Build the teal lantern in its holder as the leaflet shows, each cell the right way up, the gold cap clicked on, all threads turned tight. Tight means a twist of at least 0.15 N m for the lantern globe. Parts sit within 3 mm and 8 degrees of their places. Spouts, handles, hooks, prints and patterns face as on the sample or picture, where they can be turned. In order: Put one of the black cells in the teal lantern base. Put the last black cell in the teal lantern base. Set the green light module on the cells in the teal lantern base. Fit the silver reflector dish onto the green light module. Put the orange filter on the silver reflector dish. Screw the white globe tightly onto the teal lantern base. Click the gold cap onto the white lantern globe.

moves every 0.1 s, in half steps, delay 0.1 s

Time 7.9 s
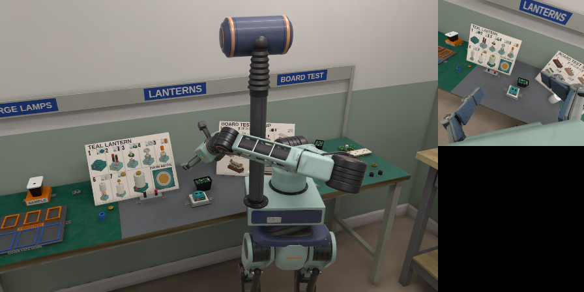C525 R474647541460552576565458563138e579618447

hold
B498500505
B492500517
B483500533
B475500548
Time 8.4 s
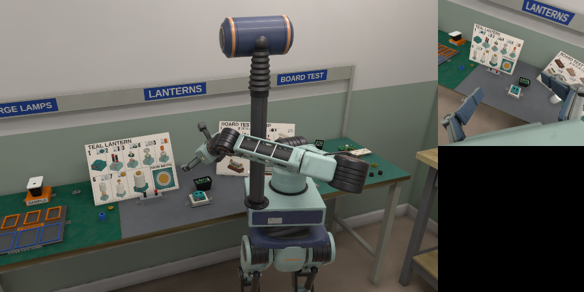C525 R473647533457552574562458566138e583618445

B469500560
B467500566
B466499569
B467499566
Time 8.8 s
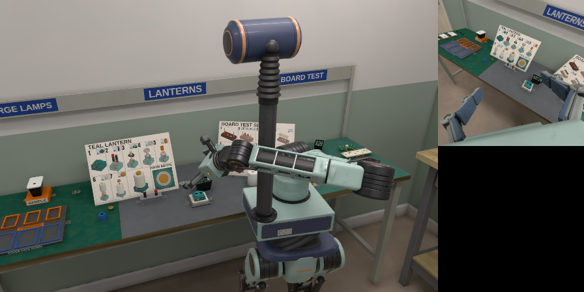C525 R473647502443552564549458577138e598619437

B469499562
B474500551
B481500537
B490500520
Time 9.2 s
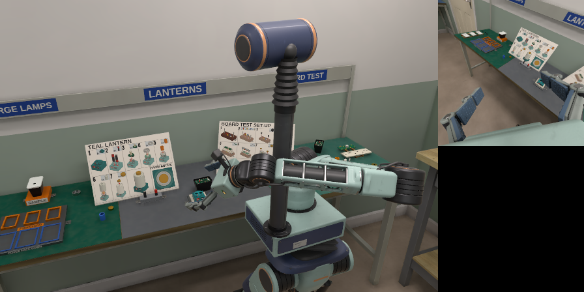C525 R478647477434551555536458583138e612619432

hold
hold
hold
hold
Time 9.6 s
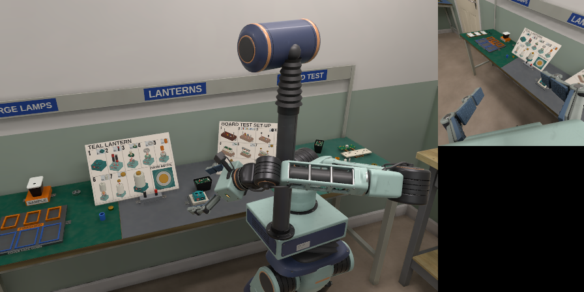C525 R479647476433552554535458584138e613618432

hold
R500488480496498501460
R499476458490494503460
R502460434485490506460
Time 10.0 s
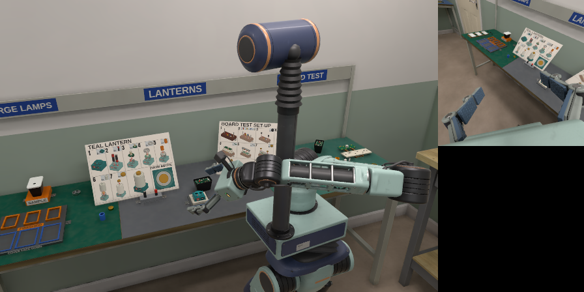C525 R479644471432553551534461586127e614617433

R505446419480488507460
R513430406478486507460
R520420399475484506460e524464537
R527414401475484506460
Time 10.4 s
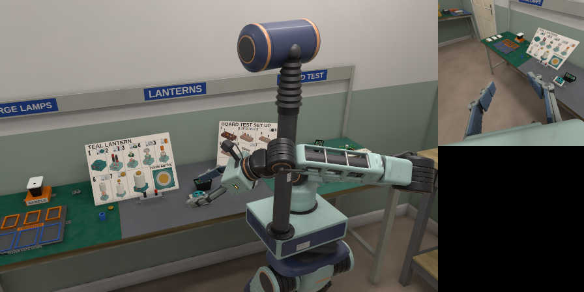C525 R482630451425557534526478594070e619612439

R532408408475484506469
R539406415476482505500
R546404424478482504500
R552398432479482505500
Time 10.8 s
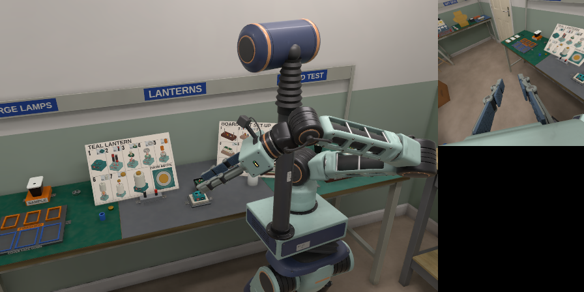C525 R491609433420558514514496599039e623605447

R554396438481484504500e514466539
R560394446482484503500e511464542
R564392456484482505500e511468542
R568388465485482506500e508476534
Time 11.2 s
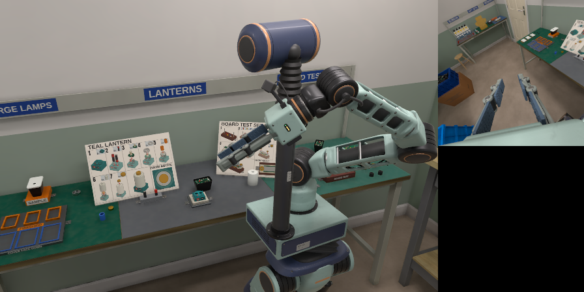C525 R504586421417556496501510600039e625598455

R572384473485482506500e501482519
R571390483486484505500
R574392493489484505500
R575388505492484506500
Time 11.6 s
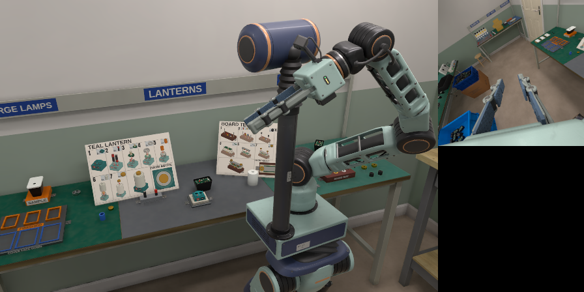C525 R520562417417552480489519597039e625593461

R572390514493486508500e490470520
R570392525494486509500e488470521
R569394534497488510500e487462537
R567392550500490510500
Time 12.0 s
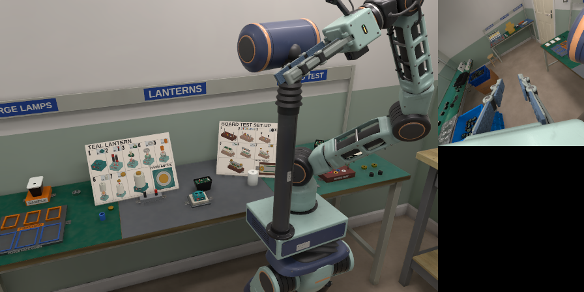C525 R536538422416546470477522595039e623585468

R558396562501490512500
R547402572505492514500
R534406584509496516500
R510416599513500515500
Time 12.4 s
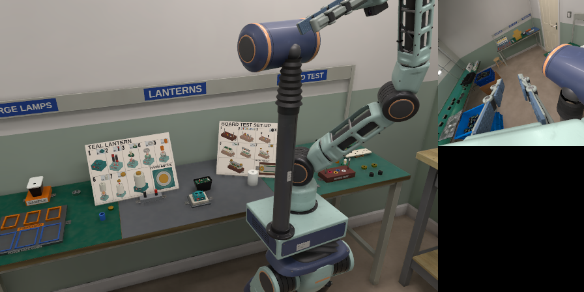C525 R547516438414539466470516594039e617575478

R489428610517502513500
R464446618518504507500
R444464620518506501500e443460524
R430486615516506495500e449468518
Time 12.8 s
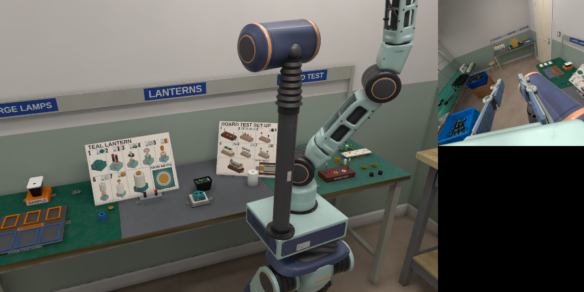C525 R541504462411538473472503596039e606565486

R424502613514506492500e459474525
R424518613509506489500e469480532
R424528610508504487500e474482532
R425538607505502484500e475484530
